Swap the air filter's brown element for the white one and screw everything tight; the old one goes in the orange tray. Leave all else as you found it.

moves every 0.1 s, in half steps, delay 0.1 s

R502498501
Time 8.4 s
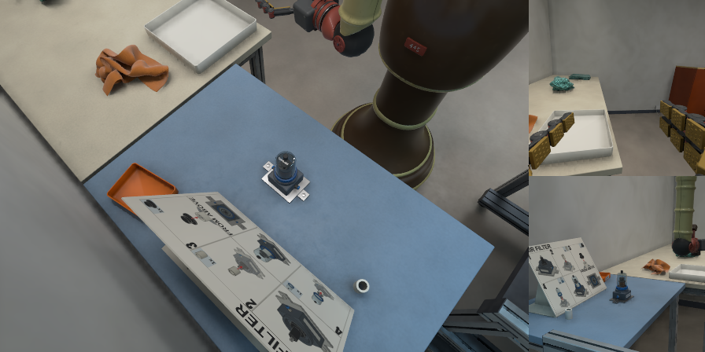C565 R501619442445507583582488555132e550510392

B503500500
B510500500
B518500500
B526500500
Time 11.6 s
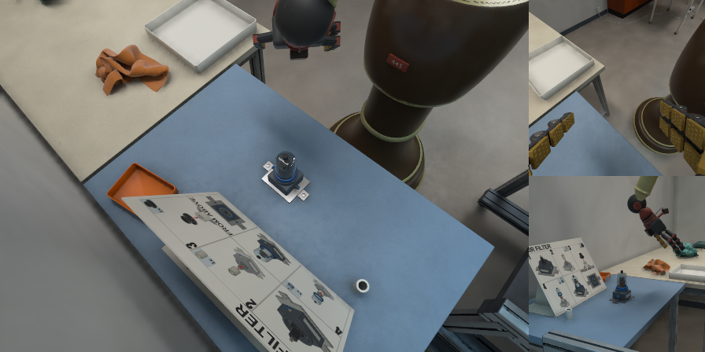C565 R509622389500577564600500499132e553482383

R501510404463516502500
R500512400461516503500
R495514397461514503500
R493512398461514503500
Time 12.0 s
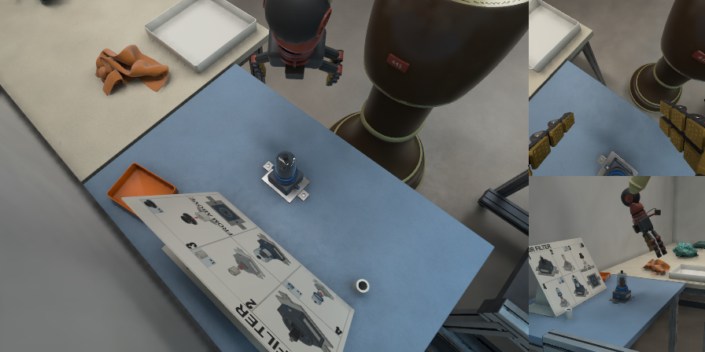C565 R509626368504590542599501488132e555480382

R488510395464514504500
R484508396466512506500
R484506403466512506500
R487504412464512506500
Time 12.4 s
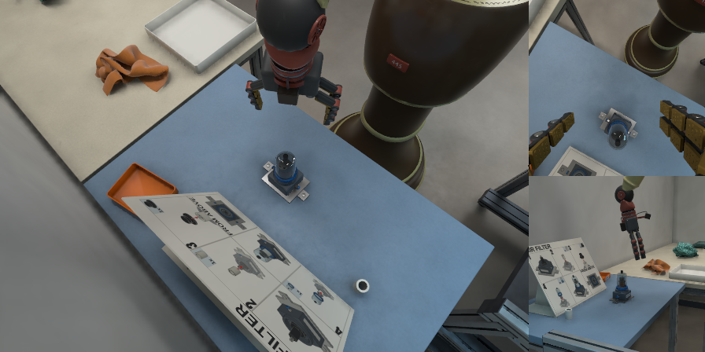C565 R506628346503598520598501478132e555481380

R487500429468510505500
R489498447476506505500
R494498471486504502500
hold
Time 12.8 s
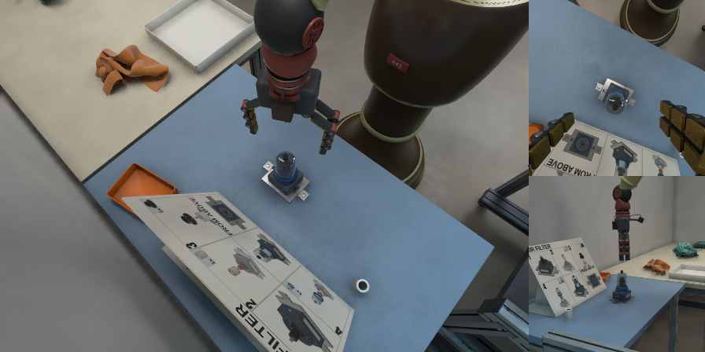C565 R503629332500600502596500472132e555482380

hold
hold
hold
hold
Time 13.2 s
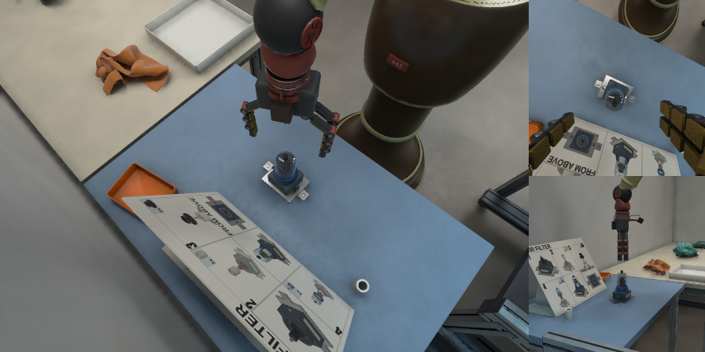C565 R503629331500600500596500471132e555482380

R501496504
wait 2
R499496504
hold
R499498504500500500460
R499510502500508500460
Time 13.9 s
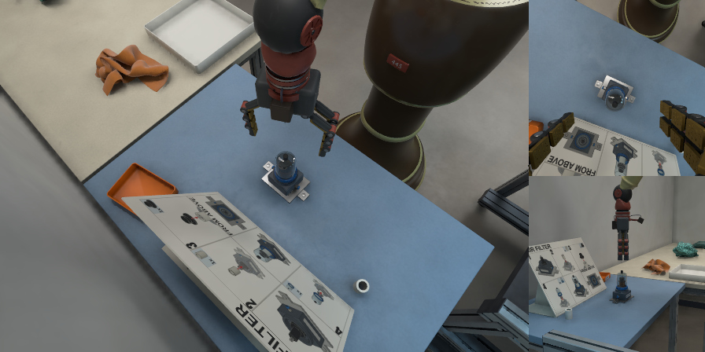C565 R503629332500600500596500471132e555482380

R496528501500518500460
R494546502500528500500
R492560502501532502500
R497570503501534502460
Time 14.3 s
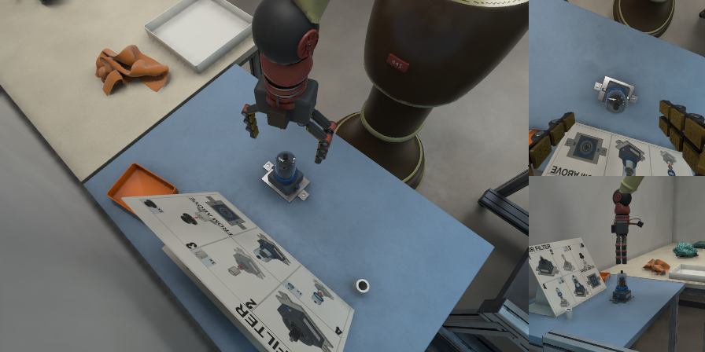C565 R502635331501600500592500460128e552485378

R501570502498534501460
R501558502498530501460
R501546504498522501466
R501524504498512501500
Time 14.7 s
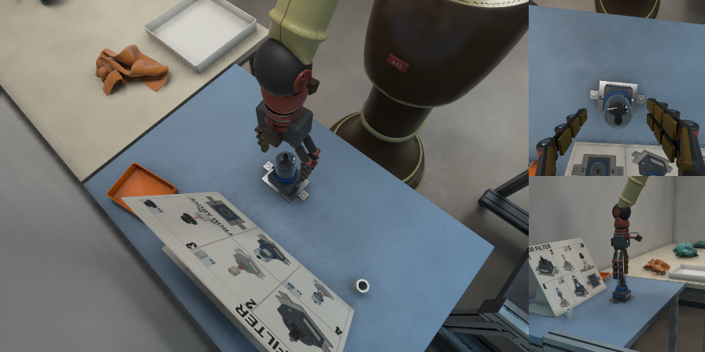C565 R502649331501600501579500439095e547495373

R501506504
R499496502
hold
hold
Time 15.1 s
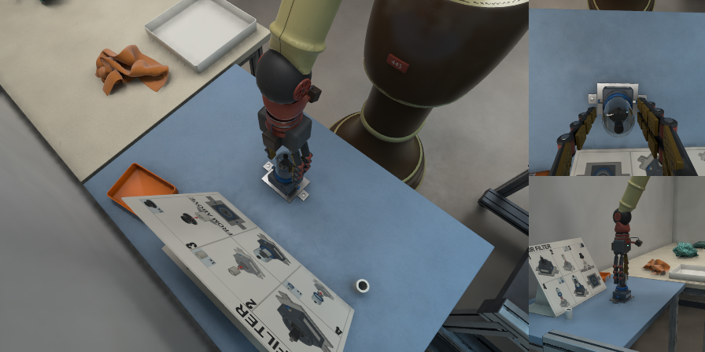C565 R502653331500600500576500435070e546497372

hold
hold
R501504502500500500488
R502510499500500500460
R502508499500500500460
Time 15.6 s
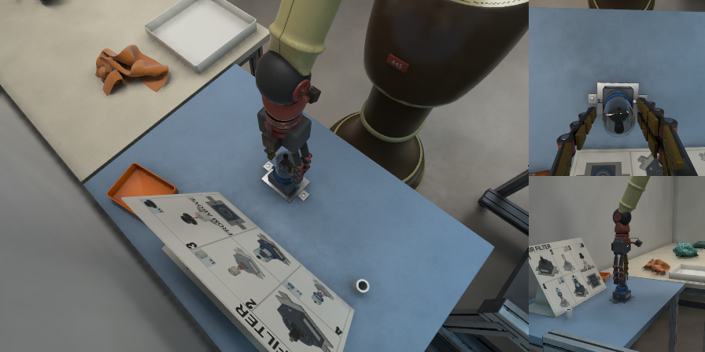C565 R501654331501600500576500435070e546498372

R500500500501500502460
R501496502500500500460
R501494504500500500460
R501496504498500501460
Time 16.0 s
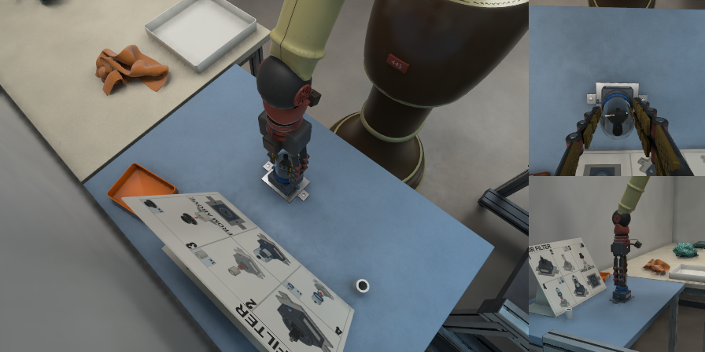C565 R502655331500600500576500435051e545499371

R501496504498500501460
R499496504500500500490
R499496502500498500490
R499496504500490500490
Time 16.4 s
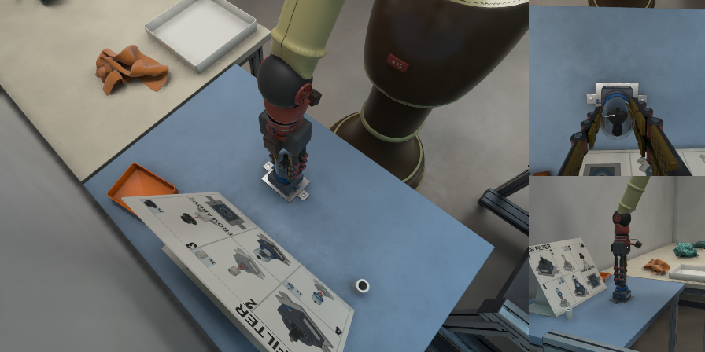C565 R502655331500600500576500435046e545498372

R499496504500480500500
R499496504500464500500
R499496504500450500500
R499496504500434500500
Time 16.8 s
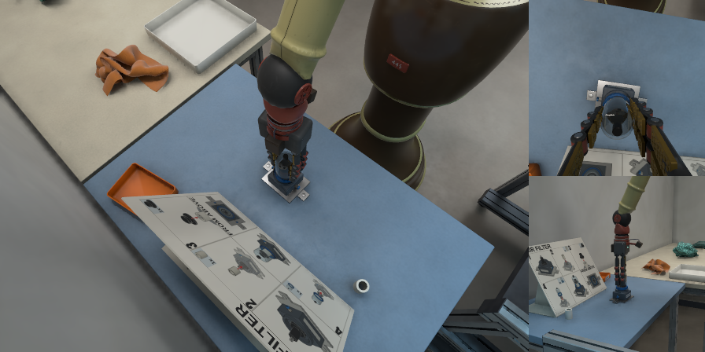C565 R502655331500600500586500449046e545498372

R499496504500420500500
R499496504500410500500
R501496504500402500500
R501496504500398500500
